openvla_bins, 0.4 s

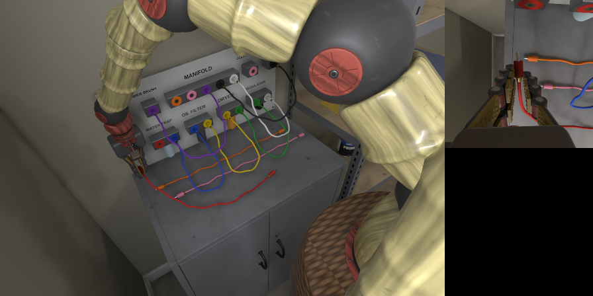R -276 73 882, 3 63 77, 81 -47 35, 12. Base. Camera 781, -11 -72 -68

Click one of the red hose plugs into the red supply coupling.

118 110 157 130 139 137 0 128 128 128
